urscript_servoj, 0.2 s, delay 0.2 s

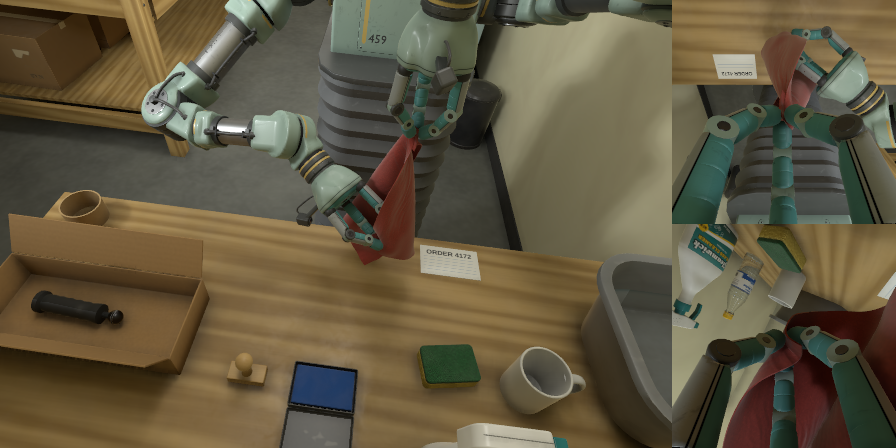R joints 42 40 -65 128 -164 50 106, 469 1 165, 52 74 -42, -82 57 0, 4, tips 0 -7 146, 9 6 148, -10 6 148. L joints 111 17 -85 99 -109 120 -16, 430 22 371, 0 0 -100, 50 -87 0, 5, tips 0 9 147, 8 -7 147, -9 -7 147. Torso joints 465. Camera 890 -54 676, -66 -3 -75, -12 99 6
servoj([0.7321, 0.7021, -1.1273, 2.2299, -2.8680, 0.8746, 1.8555]) # right
rq_move(248) # right
set_thumb([0.000, -0.007, 0.146]) # right
set_index([0.009, 0.006, 0.148]) # right
set_middle([-0.010, 0.006, 0.148]) # right
servoj([1.9427, 0.2925, -1.4836, 1.7357, -1.9025, 2.0988, -0.2798]) # left
rq_move(246) # left
set_thumb([0.000, 0.009, 0.147]) # left
set_index([0.008, -0.007, 0.147]) # left
set_middle([-0.009, -0.007, 0.147]) # left
set_torso([0.465])

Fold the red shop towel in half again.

rq_move(255) # right
set_thumb([0.000, -0.006, 0.145]) # right
set_index([0.007, 0.004, 0.147]) # right
set_middle([-0.007, 0.004, 0.146]) # right
rq_move(254) # left
set_thumb([0.000, 0.005, 0.144]) # left
set_index([0.009, -0.005, 0.147]) # left
set_middle([-0.009, -0.005, 0.147]) # left
